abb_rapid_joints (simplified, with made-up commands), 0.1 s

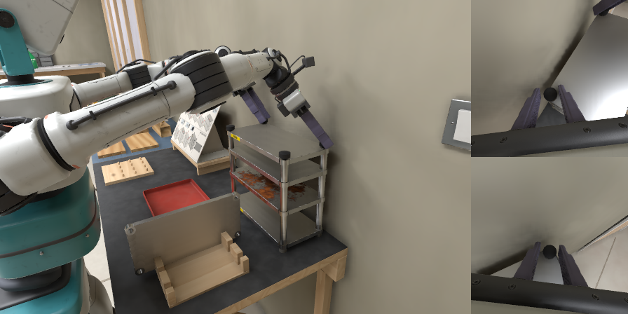R joints 106 2 -109 45 78 -78 76, 724 -130 319, 52 -32 -79, -52 -85 0, 39. L joints 98 27 -88 47 109 -69 -31, 714 170 319, 38 -43 -82, -75 -66 0, 39. Torso joints 384. Base. Camera 192 -678 582, 39 84 -38, 89 -44 -5
T_ROB_R: MoveAbsJ [106.3,1.5,-108.7,45.2,77.9,-78.4,76.2], v10, fine, tool0;
T_ROB_R: g_MoveTo 39.5;
T_ROB_L: MoveAbsJ [98.4,27.0,-87.8,46.5,108.9,-68.9,-30.7], v10, fine, tool0;
T_ROB_L: g_MoveTo 39.4;
Set_torso [384.3];
Set_base [0.0,0.0,0.0];

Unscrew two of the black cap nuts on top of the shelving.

T_ROB_R: MoveAbsJ [105.8,-0.7,-108.8,41.7,77.8,-80.3,77.9], v150, fine, tool0;
T_ROB_L: MoveAbsJ [97.8,25.2,-86.3,42.1,110.5,-71.6,-37.4], v200, fine, tool0;
Set_base [-0.2,0.0,0.0];
